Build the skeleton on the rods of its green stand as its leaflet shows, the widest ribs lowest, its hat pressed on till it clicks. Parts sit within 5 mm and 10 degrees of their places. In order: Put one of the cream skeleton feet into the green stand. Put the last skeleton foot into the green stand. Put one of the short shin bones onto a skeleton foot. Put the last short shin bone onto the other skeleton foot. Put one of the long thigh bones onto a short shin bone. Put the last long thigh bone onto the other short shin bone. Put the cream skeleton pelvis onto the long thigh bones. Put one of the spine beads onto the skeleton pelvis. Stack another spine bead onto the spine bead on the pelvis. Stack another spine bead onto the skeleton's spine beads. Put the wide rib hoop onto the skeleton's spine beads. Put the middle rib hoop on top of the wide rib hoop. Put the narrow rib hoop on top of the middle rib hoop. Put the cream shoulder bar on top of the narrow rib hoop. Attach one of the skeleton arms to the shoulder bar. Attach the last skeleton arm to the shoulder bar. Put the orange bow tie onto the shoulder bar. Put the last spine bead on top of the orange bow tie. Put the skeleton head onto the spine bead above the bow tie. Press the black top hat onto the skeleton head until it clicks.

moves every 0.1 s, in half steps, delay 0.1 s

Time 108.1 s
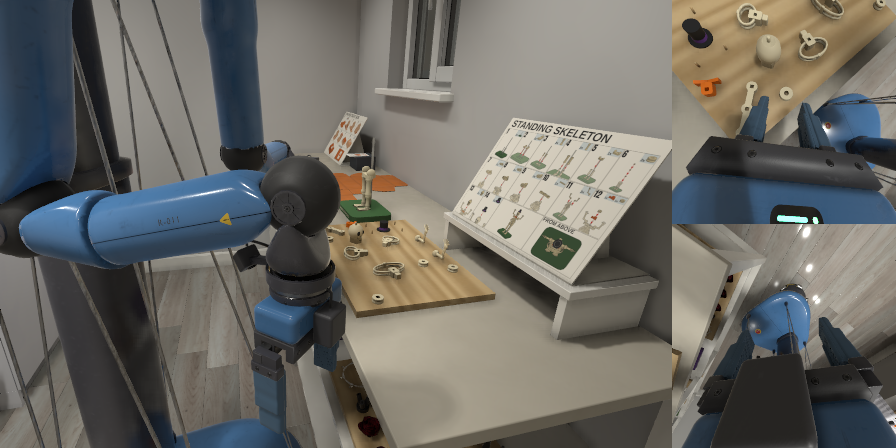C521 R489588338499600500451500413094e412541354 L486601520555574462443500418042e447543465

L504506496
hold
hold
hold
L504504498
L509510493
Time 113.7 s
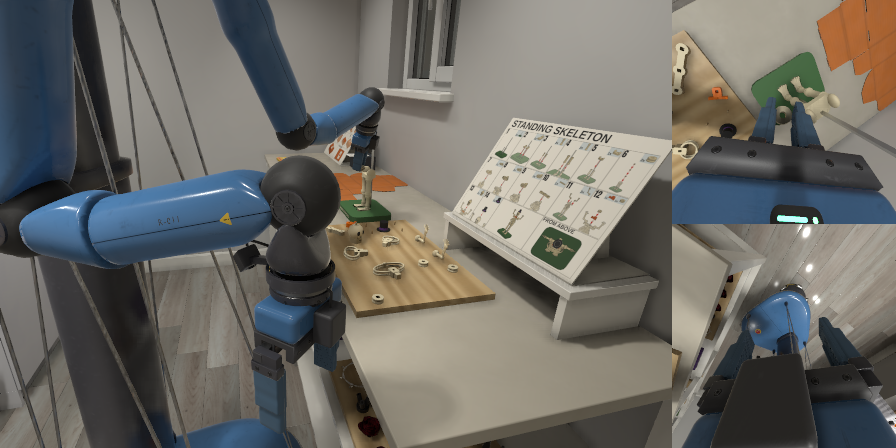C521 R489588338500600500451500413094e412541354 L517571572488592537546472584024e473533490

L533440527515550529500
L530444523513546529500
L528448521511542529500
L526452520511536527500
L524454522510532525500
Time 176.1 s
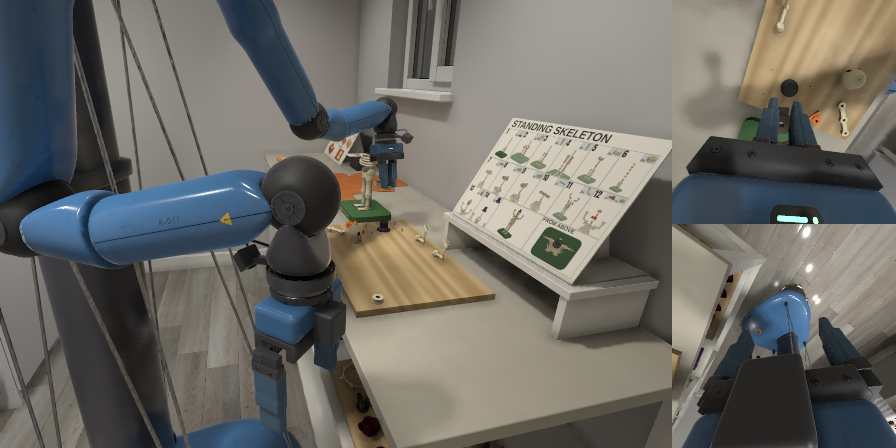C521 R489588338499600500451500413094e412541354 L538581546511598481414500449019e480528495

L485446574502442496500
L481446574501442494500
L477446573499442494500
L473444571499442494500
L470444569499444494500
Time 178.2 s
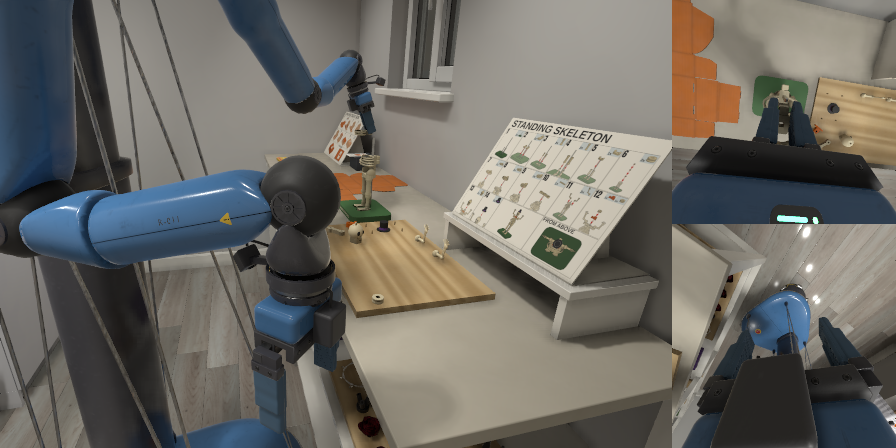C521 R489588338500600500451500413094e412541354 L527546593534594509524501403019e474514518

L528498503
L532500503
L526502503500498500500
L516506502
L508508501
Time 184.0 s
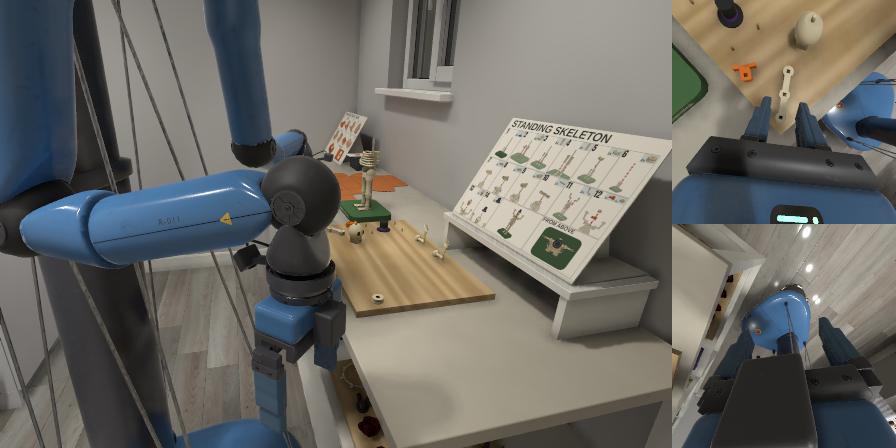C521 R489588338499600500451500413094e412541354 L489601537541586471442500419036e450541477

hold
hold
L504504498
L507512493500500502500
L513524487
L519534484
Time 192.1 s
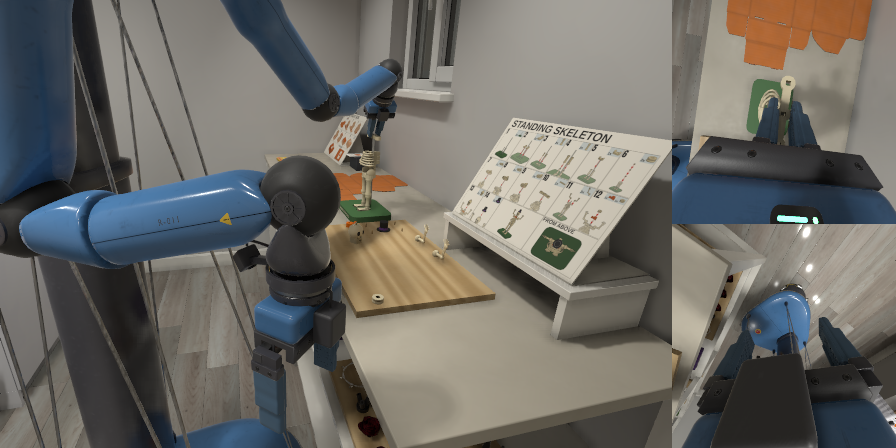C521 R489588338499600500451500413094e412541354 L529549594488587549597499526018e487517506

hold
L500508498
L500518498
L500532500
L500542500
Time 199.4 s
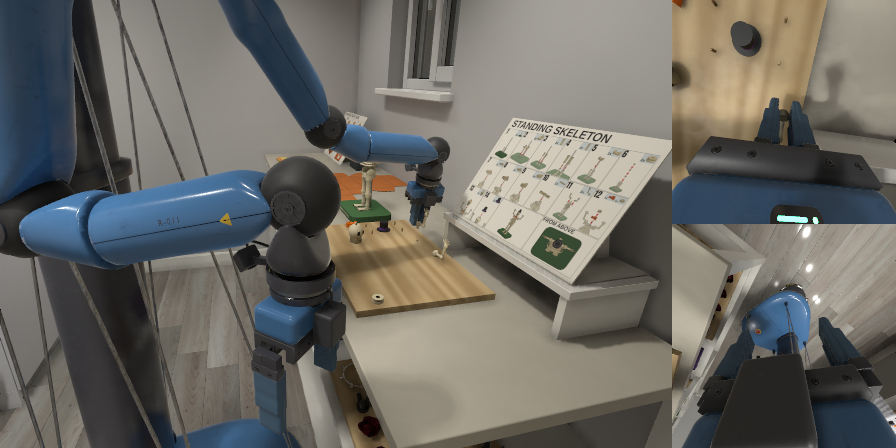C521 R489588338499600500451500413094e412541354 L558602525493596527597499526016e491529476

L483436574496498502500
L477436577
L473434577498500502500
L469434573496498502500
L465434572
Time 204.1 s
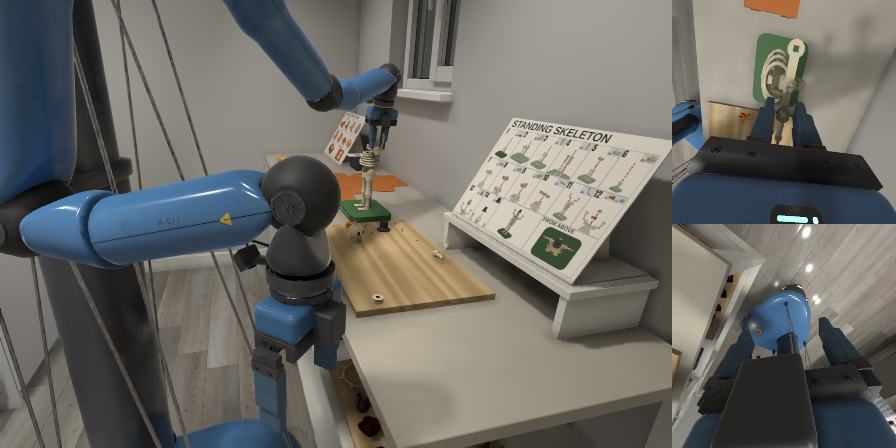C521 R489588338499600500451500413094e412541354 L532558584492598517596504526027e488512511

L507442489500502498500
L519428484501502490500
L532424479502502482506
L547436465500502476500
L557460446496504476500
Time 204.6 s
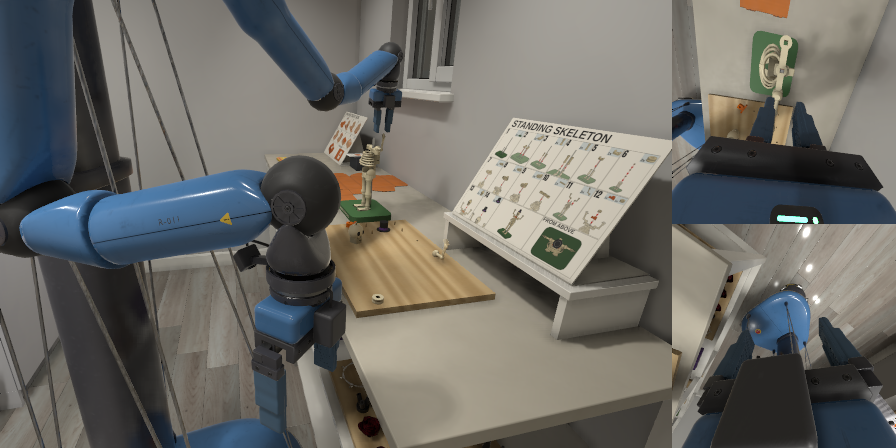C521 R489588338499600500451500413094e412541354 L536542581499598519597496525027e489511511

L558502430490506483500
L555540422485504489500
L548558419482504496500
L540564418480504500500
L532568419482502502500
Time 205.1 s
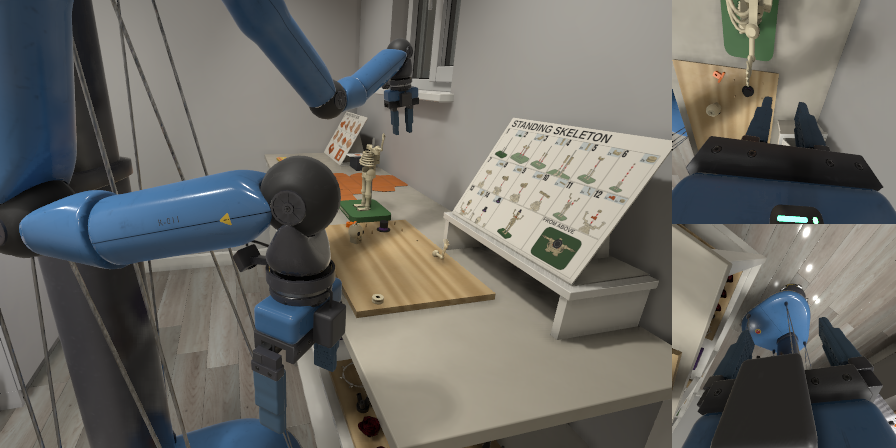C521 R489588338499600500451500413094e412541354 L551545562513599508596485523033e491516504

L528568419482502502500
L526568417482502502500
L524566415482500502500
L520566414482500504500
L520566414484502504500
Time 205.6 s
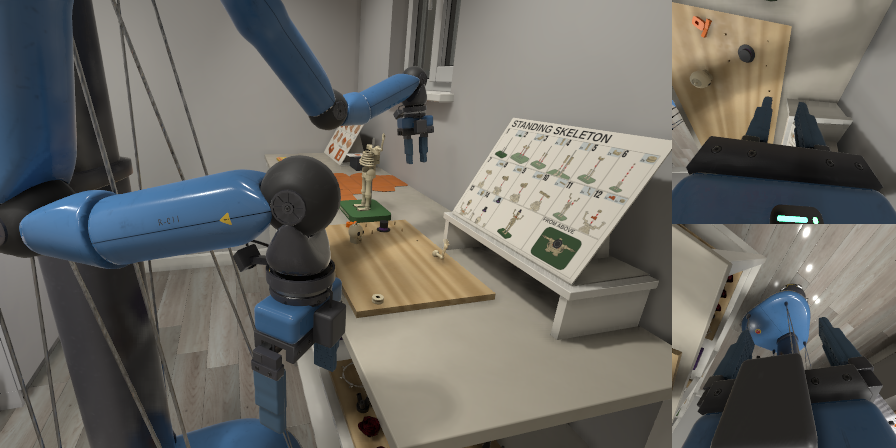C521 R489588338499600500451500413094e412541354 L558564539511599491597491523033e492522494

L518566412484502502500
L518564414484500502500
L516562414486498501500
L514560418488498499500
L511558425488500499500
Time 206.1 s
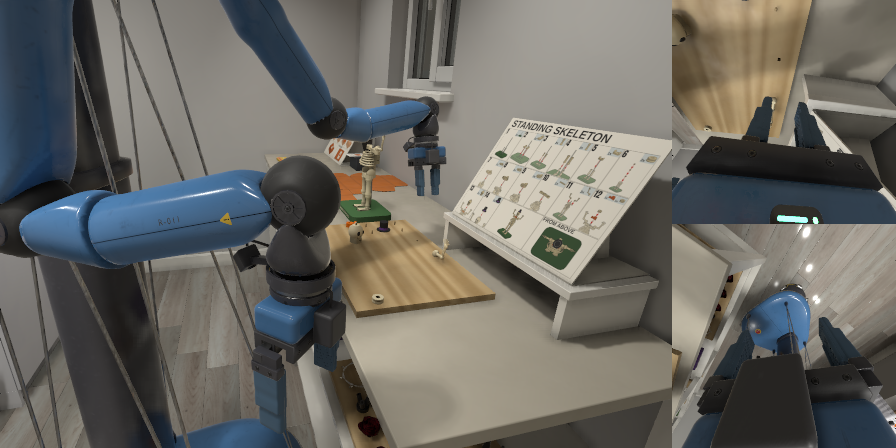C521 R489588338499600500451500413094e412541354 L564582515508597477597497524033e491526486

L507554431490500499500
L505548443492498499500
L504542455494498501500
L503532470
L500522482498500500500
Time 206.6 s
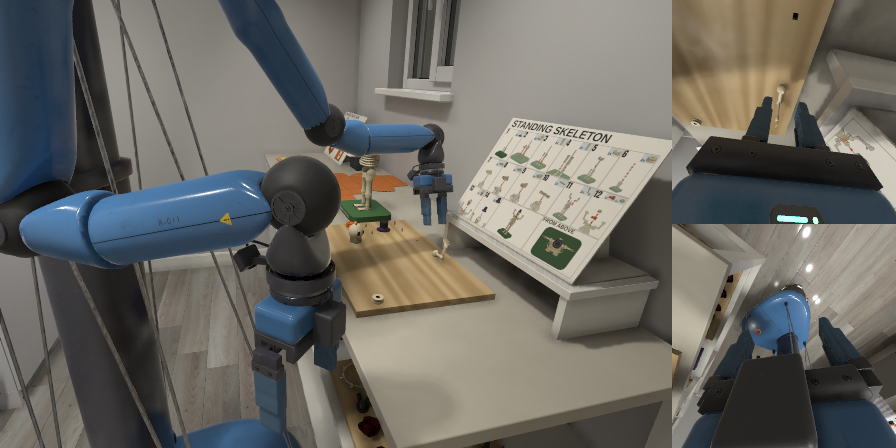C521 R489588338499600500451500413094e412541354 L566597497508595468597500525033e490528480

L499512492
L500506496
L500502498
hold
hold
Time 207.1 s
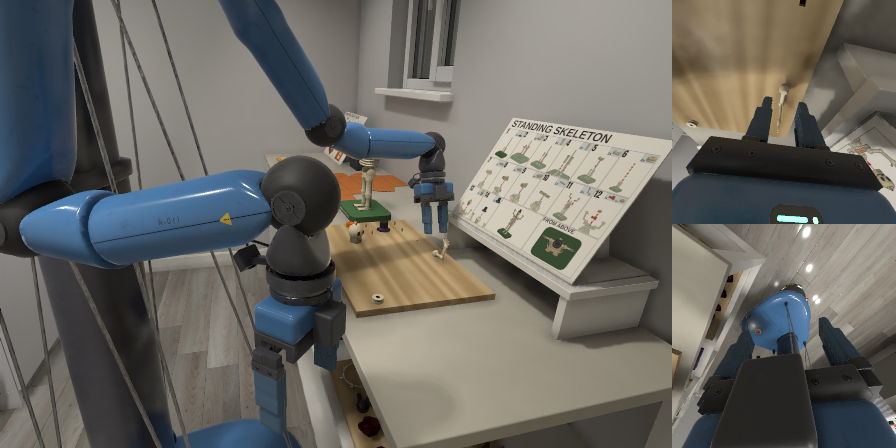C521 R489588338499600500451500413094e412541354 L566600495508594468597500525033e491529479

L500506498
L501514494
L503526488
L504538482500498498500
L504542482
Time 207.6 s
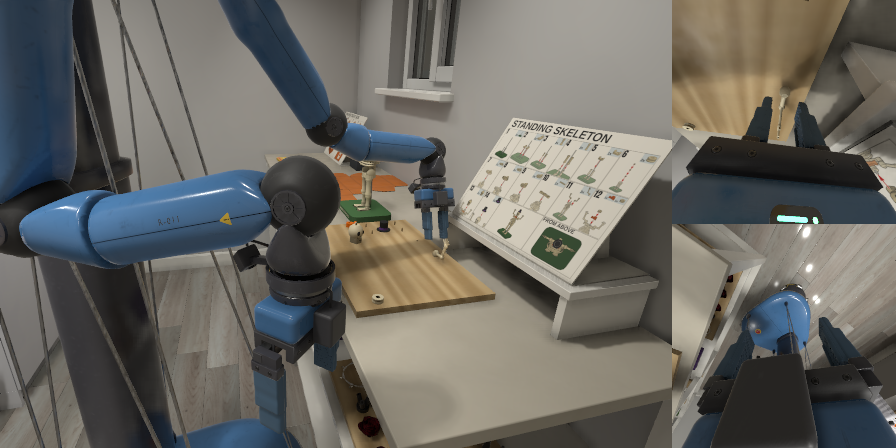C521 R489588338500600500451500413094e412541354 L566605493508594468597500525033e491528479

L505538485
L503528490500500500500
L501520492
L501512494
L502506498
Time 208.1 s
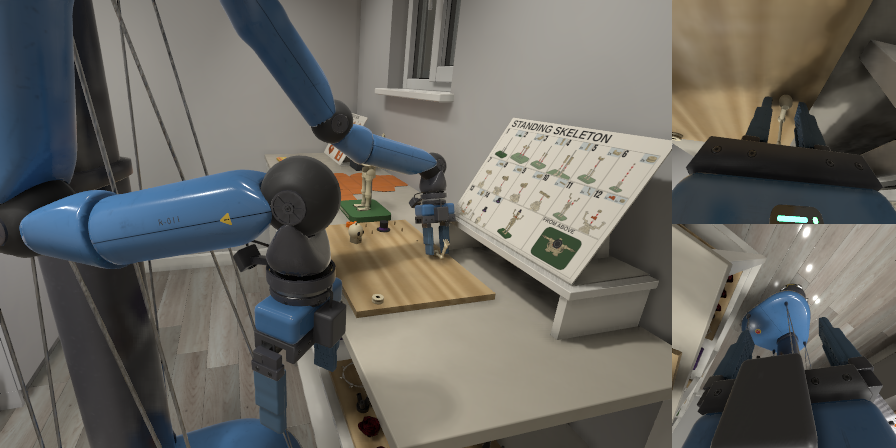C521 R489588338499600500451500413094e412541354 L567613489509594467597500526033e494526478

hold
hold
L498500500500500500466
hold
hold
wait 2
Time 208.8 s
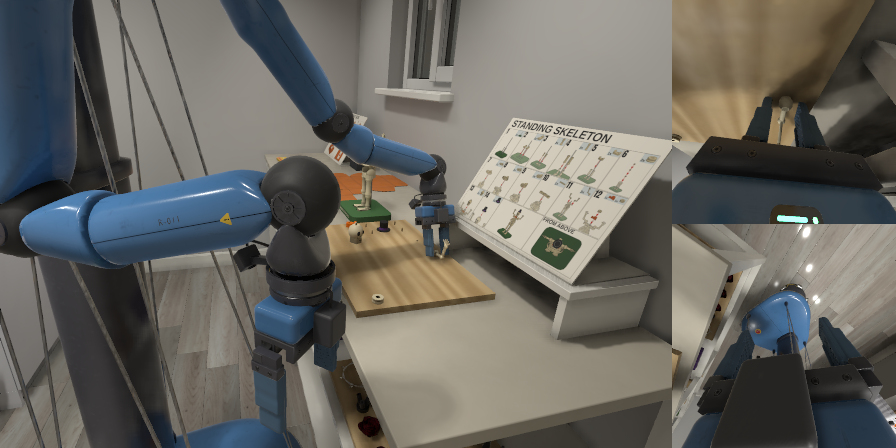C521 R489588338499600500451500413094e412541354 L567614489509594467597500526029e495526479

hold
hold
hold
L500494498
L500486498
L502476498
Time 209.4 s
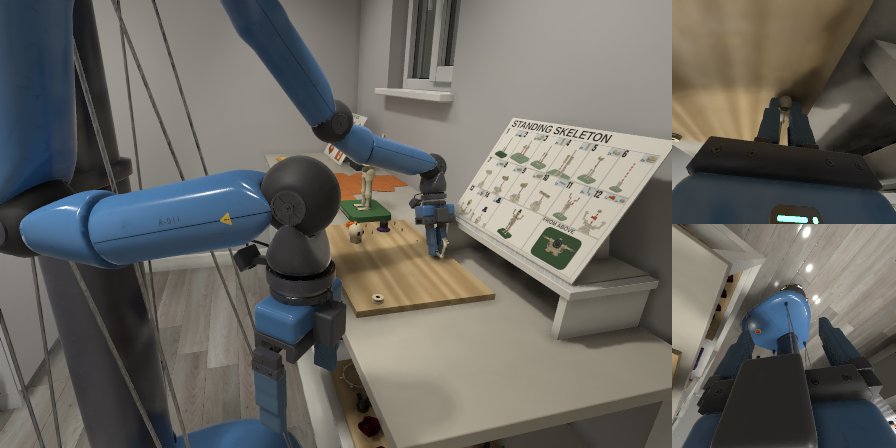C521 R489588338499600500451500413094e412541354 L567613489509594468597500526016e495526478

L500466500
L499462510500492502500
L500462524503480506500
L500464538505470508500
L497468549505464510500
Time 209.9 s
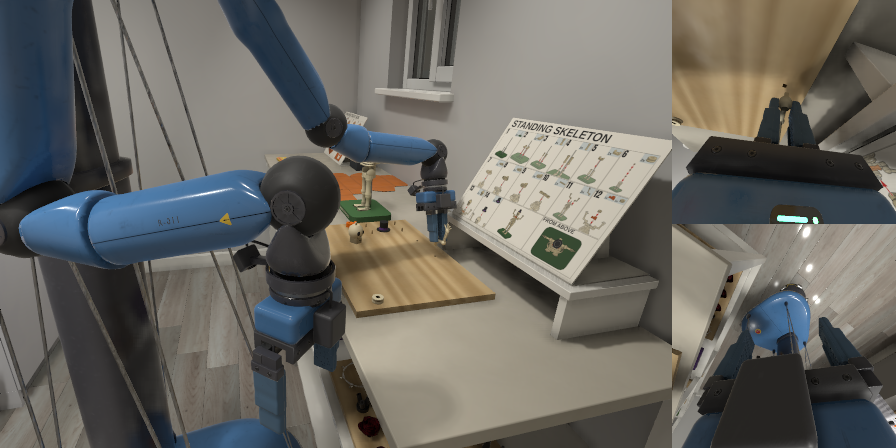C521 R489588338499600500451500413094e412541354 L567604492510595470593502535016e491529477

L495470557505460510500
L494468563507456509500
L490464567507450511500
L491460573509444511500
L492456579509440511500
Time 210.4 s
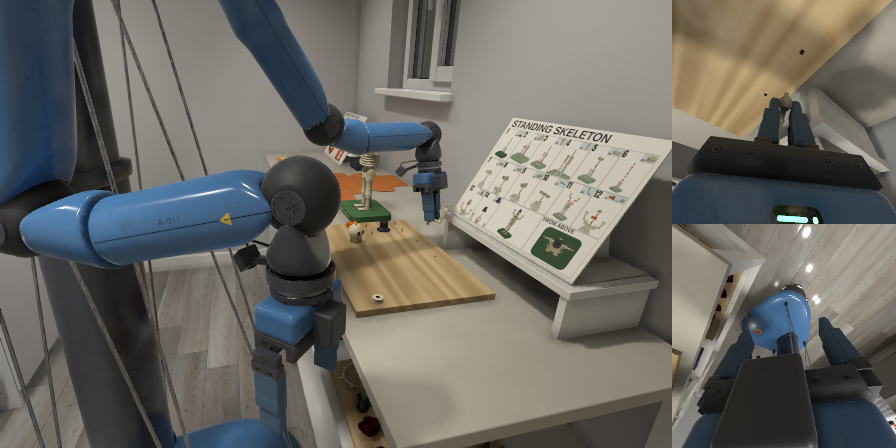C521 R489588338499600500451500413094e412541354 L565594509511597480569506572016e490528481

L492456581509440509500
L494456585509440507500
L494456585509442507500
L496454585511442505500
L496454585511442505500
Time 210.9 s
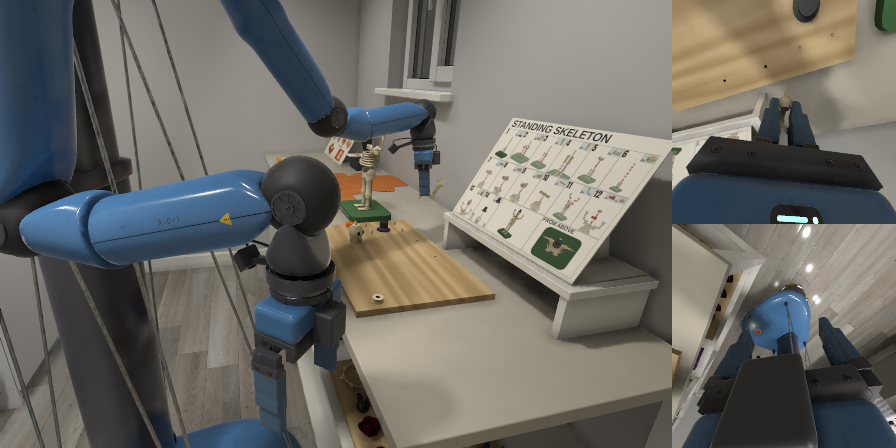C521 R489588338499600500451500413094e412541354 L564582533511599495519503598016e492525488

L494450585510444503500
L494448587510444501500
L490450587512442501500
L486452588512442501500
L480456584512444499500
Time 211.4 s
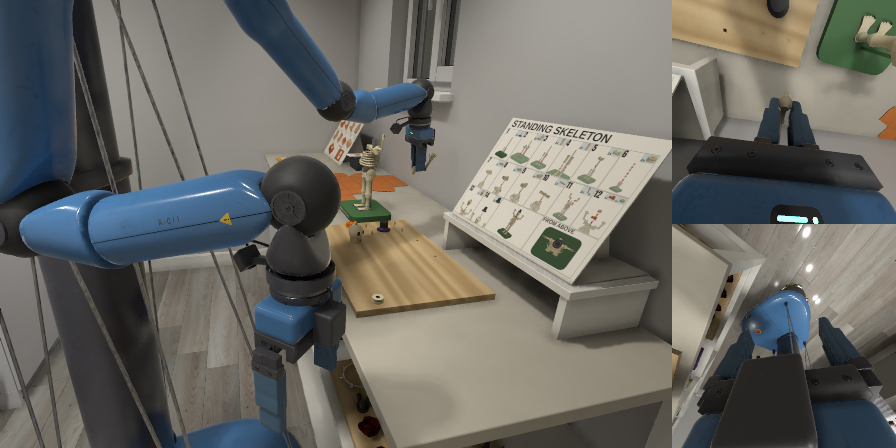C521 R489588338500600500451500413094e412541354 L562569557507599511464493593016e496516498

L474460585512444497500
L468464585512442495500
L462466584511442493500
L456472583511444493500
L452476581511444493500
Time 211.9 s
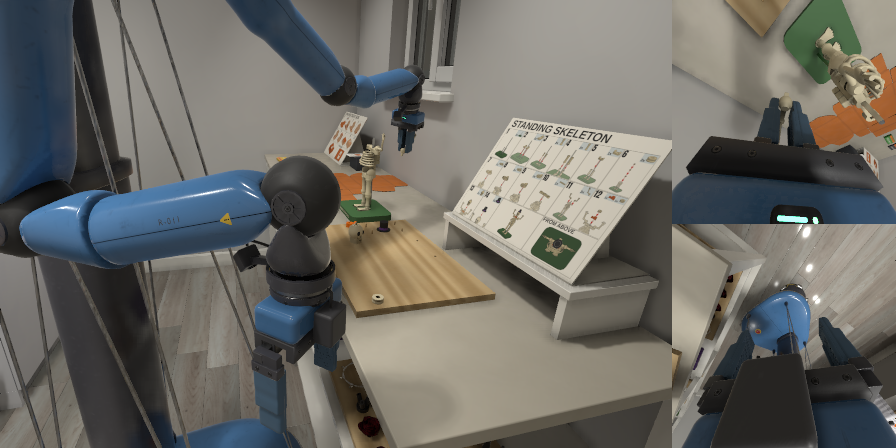C521 R489588338499600500451500413094e412541354 L553559580502597524420487559016e497508508

L451482571509448493500
L450488563509454493500
L451490557509460493500
L455492551509462493500
L456492546509464493500
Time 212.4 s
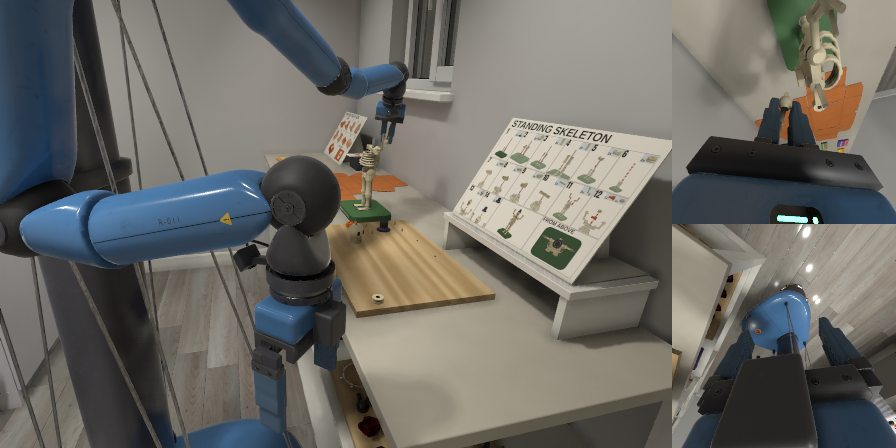C521 R489588338499600500451500413094e412541354 L540555599496595531402490517016e494502517

L456492542509464493500
L457494534507466493500
L459496528507468493500
L466496519507472493500
L471498509508476495500
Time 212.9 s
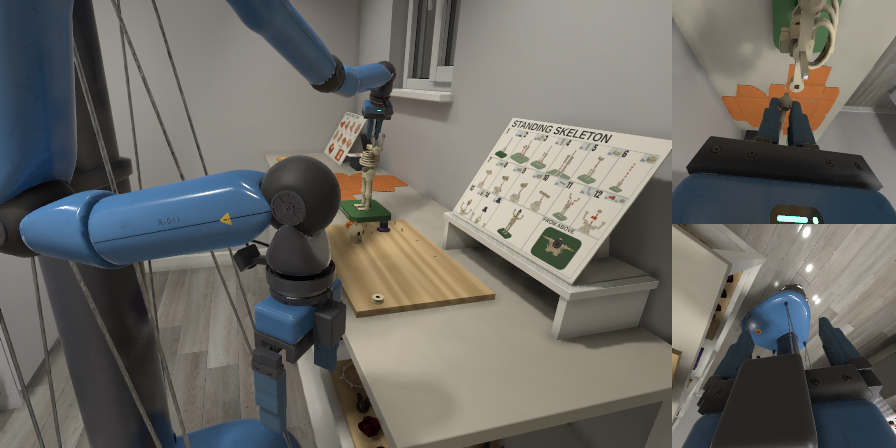C521 R489588338499600500451500413094e412541354 L528553609491593536401497484016e489500521

L482500498506484497500
L493502491502492500500
L499502490500498500500
L501500494
hold
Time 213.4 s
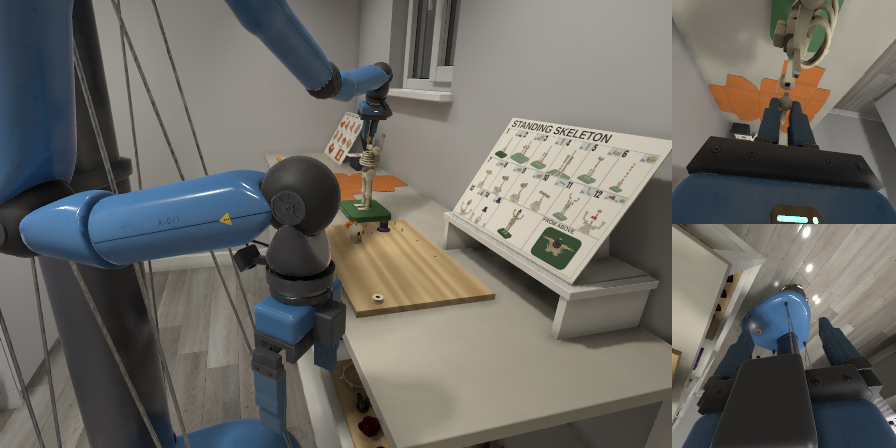C521 R489588338499600500451500413094e412541354 L525554608489592538404499474016e487504519

hold
hold
L502496496504500500500
L503494490506500499500
L504496483508500499500
L504494483510500499500
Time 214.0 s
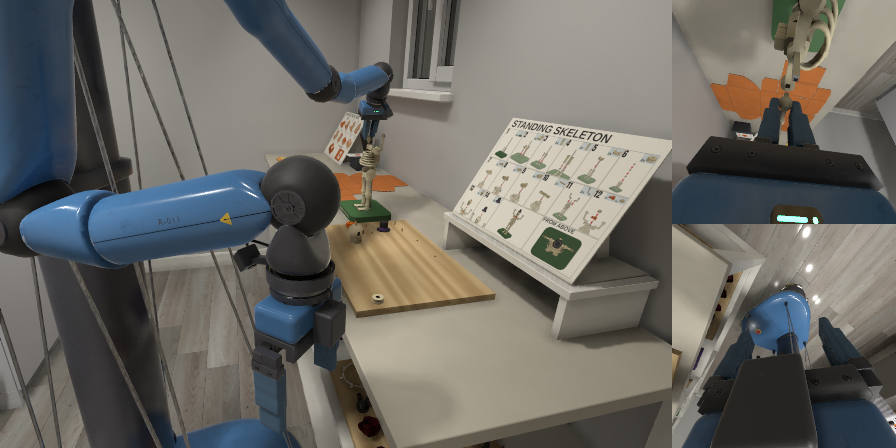C521 R489588338499600500451500413094e412541354 L526553607489591540403500474016e487507517

L503502490
L502510496
L500510500
L498508502
hold
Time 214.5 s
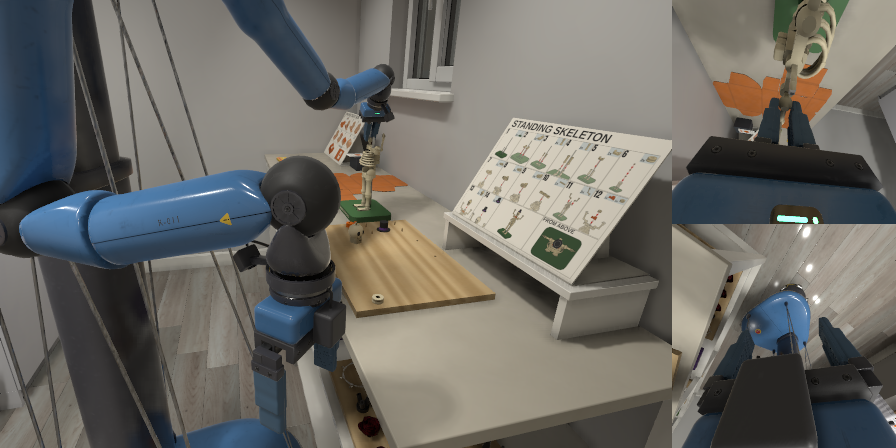C521 R489588338499600500451500413094e412541354 L526554604490589544403502474016e486511514

L498502502
L500504500
L500508500
L500512500
L500510500
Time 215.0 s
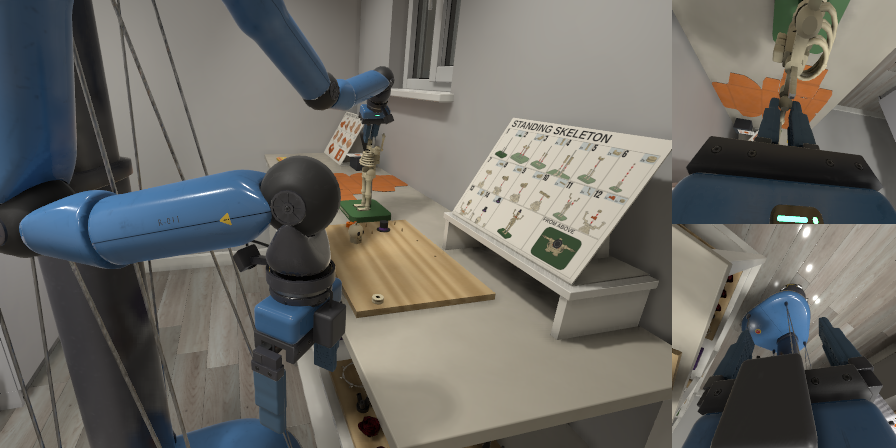C521 R489588338499600500451500413094e412541354 L526556605490589544403502474016e486511514

L500506500
hold
hold
hold
hold
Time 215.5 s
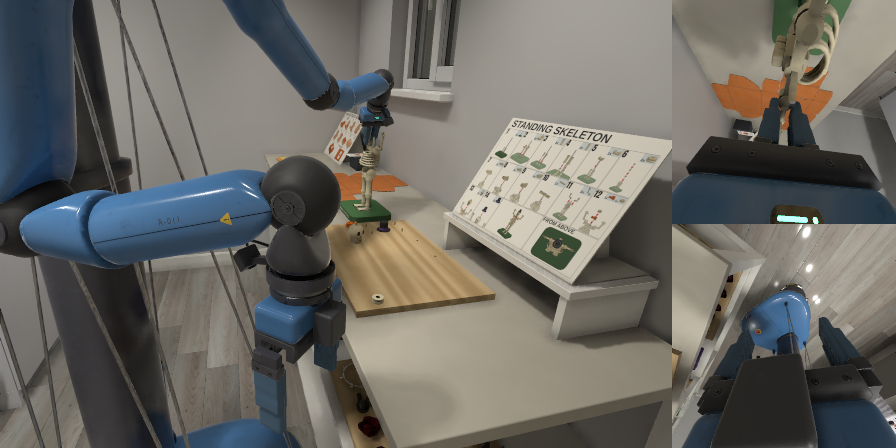C521 R489588338499600500451500413094e412541354 L526558605490589544403502474016e486511514

L500502500500500500511
hold
hold
hold
hold
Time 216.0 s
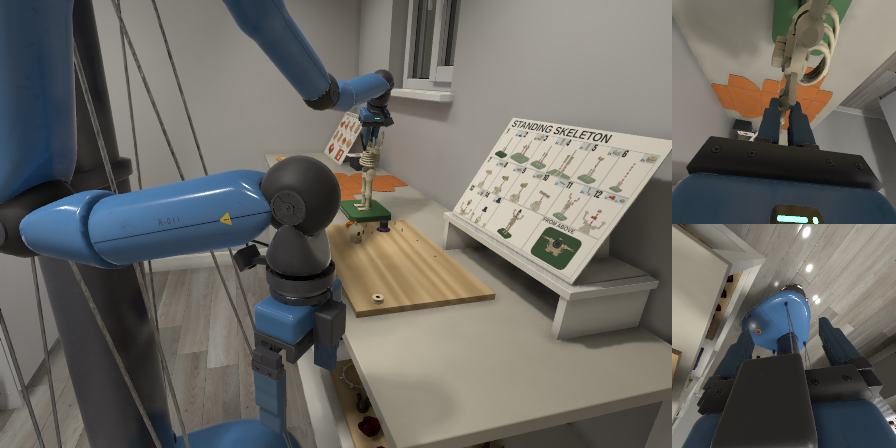C521 R489588338499600500451500413094e412541354 L526558605490589544403502474016e486511514

hold
hold
hold
L500492496
L501482490
L504466482
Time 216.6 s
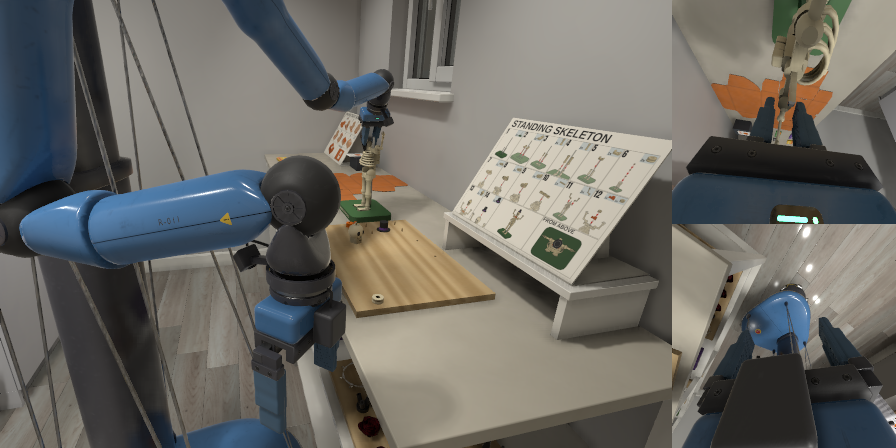C521 R489588338499600500451500413094e412541354 L526557605490589544403502474027e486511513

L499454474498502500500
L471464473492508505500
L441484474483514508516
L427506471476518506500
L428524465473520507500
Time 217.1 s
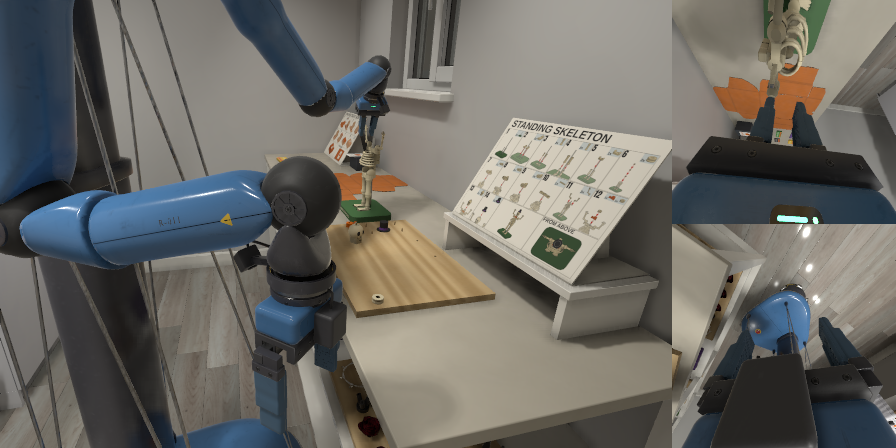C521 R489588338499600500451500413094e412541354 L521549598490591539402498480027e483515511

L449546449472522505500
L476562434472520503500
L499572424474516501500
L512574418476512500500
L516574418476510500500
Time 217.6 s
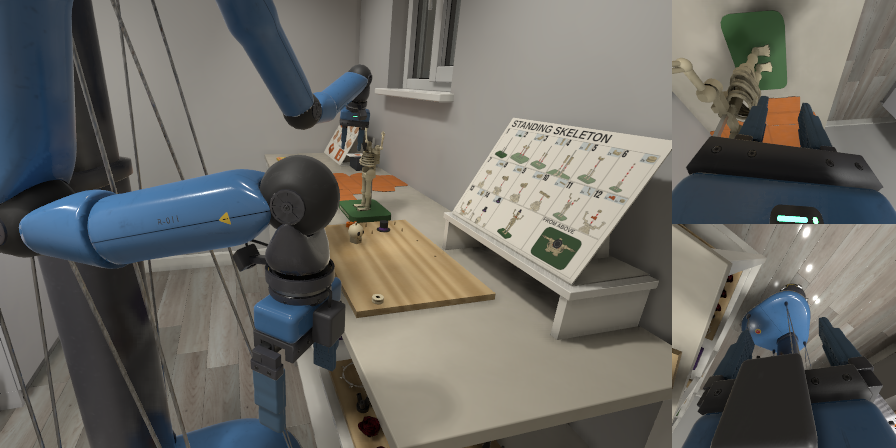C521 R489588338500600500451500413094e412541354 L510562583493598517400493500043e475523506

L514574418478510500500
L508576419476512500500
L502574421474516499500
L495568428476518496500
L490564435476518496500
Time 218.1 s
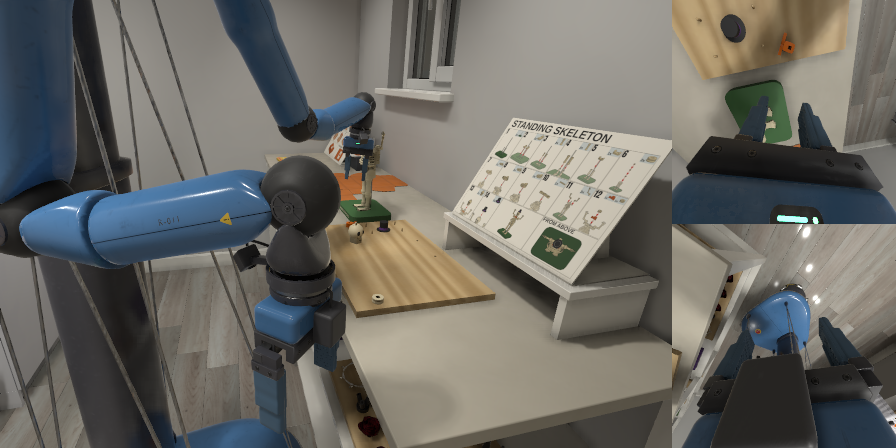C521 R489588338499600500451500413094e412541354 L513583560493600495401494513043e473530497

L489558449480516496500
L490550463486512497500
L492538475492506499500
L497526486496502498500
L499514494
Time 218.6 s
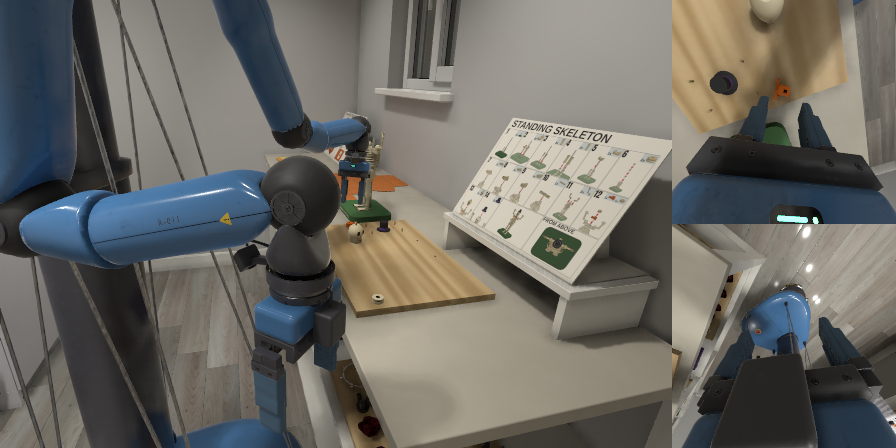C521 R489588338499600500451500413094e412541354 L510598547494598480404499526043e470533493

L500508496
hold
hold
hold
L500506498
L500514496
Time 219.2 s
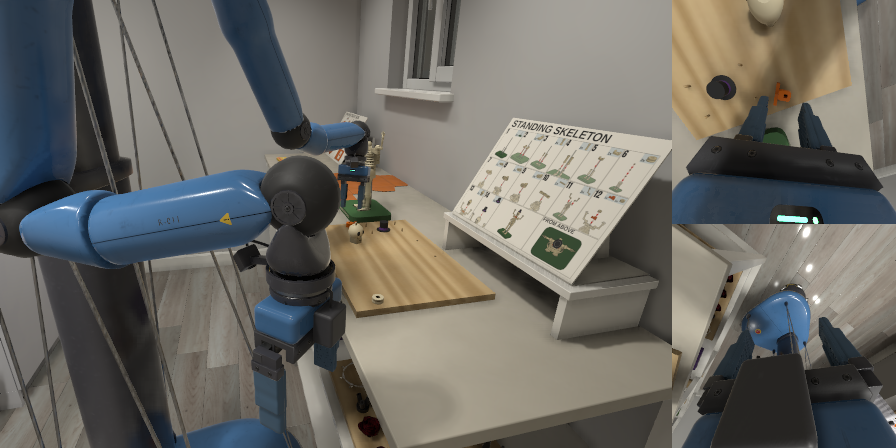C521 R489588338499600500451500413094e412541354 L510600546495598480404500527043e470533492

L499528490
L499538486
L497544486
L497542490
L497532494
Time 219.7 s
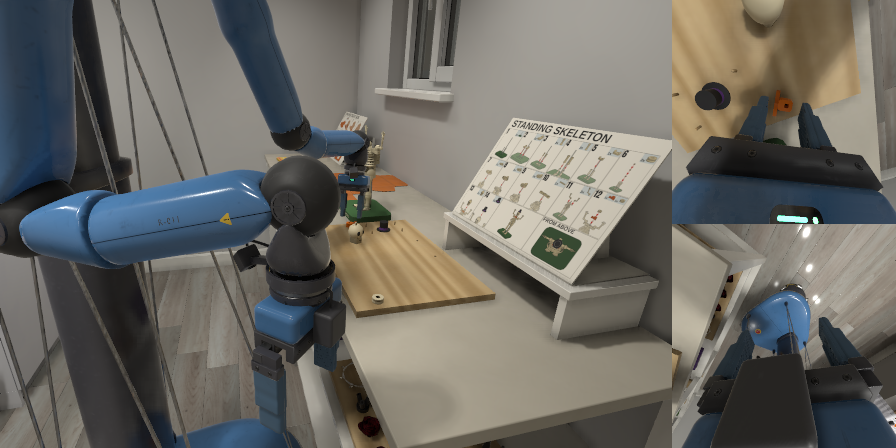C521 R489588338499600500451500413094e412541354 L510609544494598479404500526043e469533491

L500520496
L500512498
L500506498
hold
L500500500500500500460
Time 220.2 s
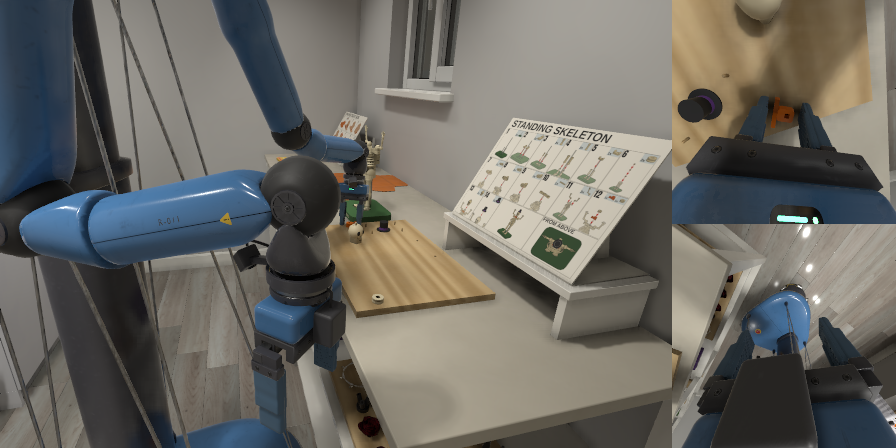C521 R489588338499600500451500413094e412541354 L510614543495598480404500526043e470533492

L500500500500500500460
L500500500500500500460
hold
L500498500500500500460
hold
hold
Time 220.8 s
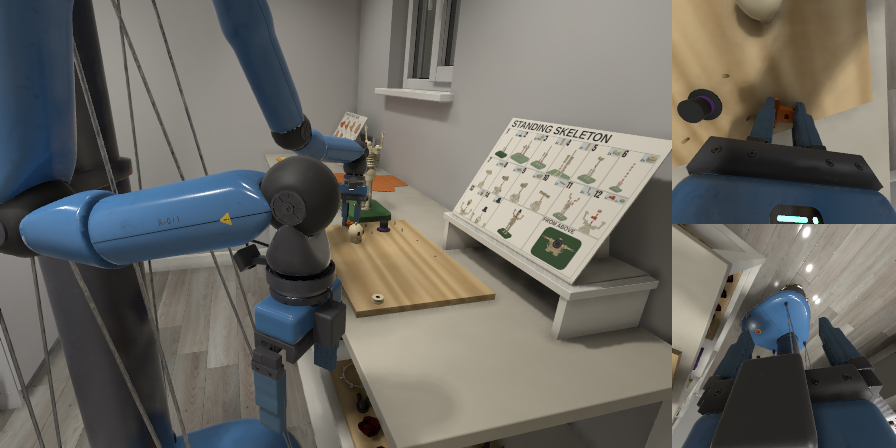C521 R489588338499600500451500413094e412541354 L510614543495598480404500526027e470533492

hold
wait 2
L500492500
L500484500500502500500
L500470502500506500500
L501458508502512498500
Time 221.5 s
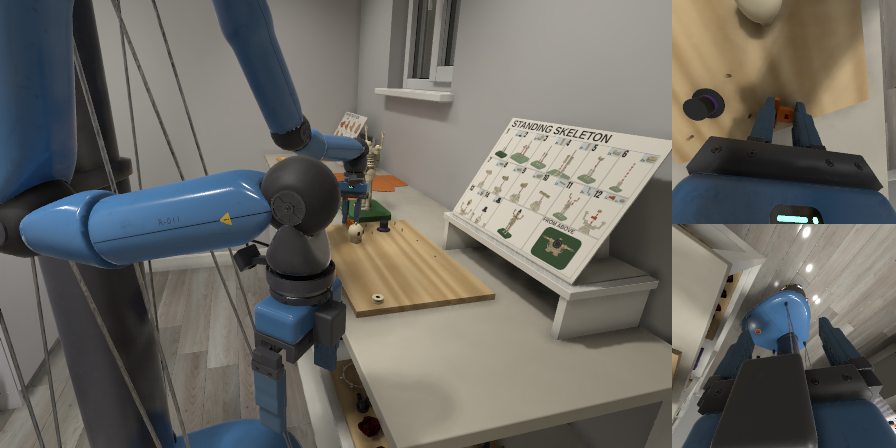C521 R489588338499600500451500413094e412541354 L510612543494598480404500528027e469533491

L504452518504528496500
L507454527503544494500
L507454533503554492500
L507452535505560491500
L508452537505562491500
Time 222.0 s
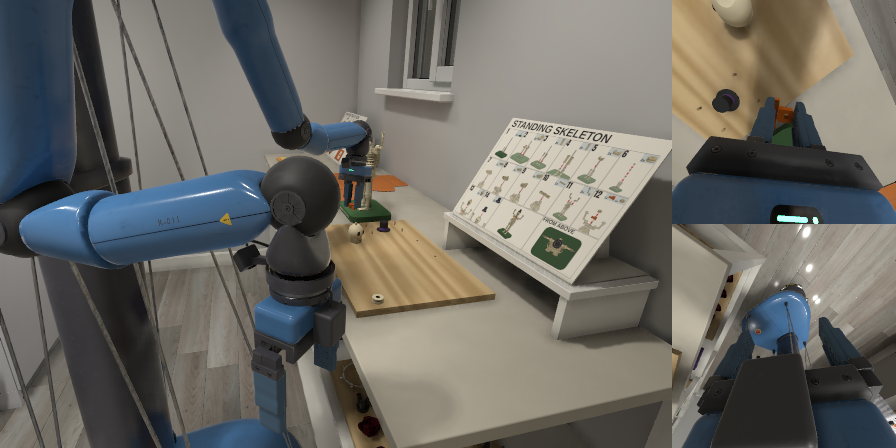C521 R489588338499600500451500413094e412541354 L511599549494599485421504561027e470533492

L508450537505562493500
L506448538506564495500
L503446536506564495500
L503444536506562497500
L503442536506562497500
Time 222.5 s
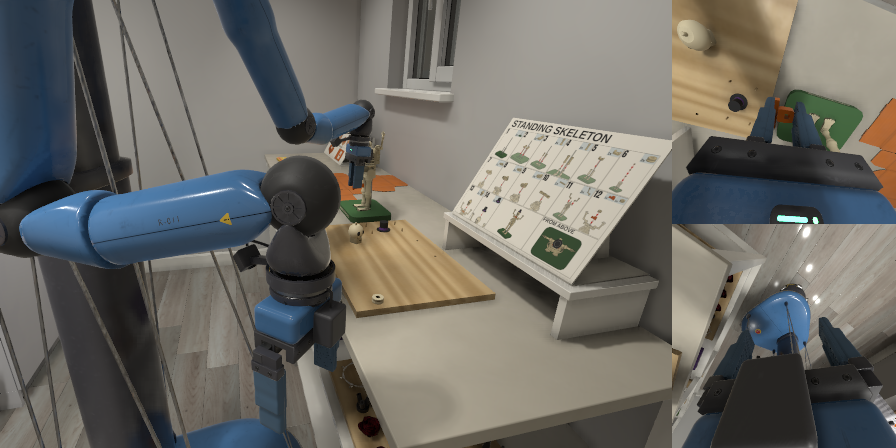C521 R489588338499600500451500413094e412541354 L513585559494600494470503595027e472530496

L503440536506564499500
L501440534506564501500
L505440532506562501500
L509440533506562501500
L513444533506564503500
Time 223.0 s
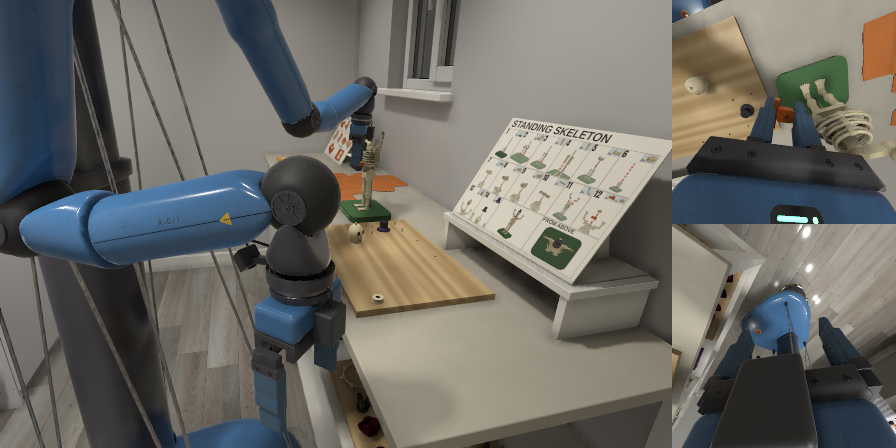C521 R489588338499600500451500413094e412541354 L514568569493600504529498596027e475527501

L519448534507564505500
L527450534507562507500
L533454533507560507500
L537458531507556505500
L537464531505550506500
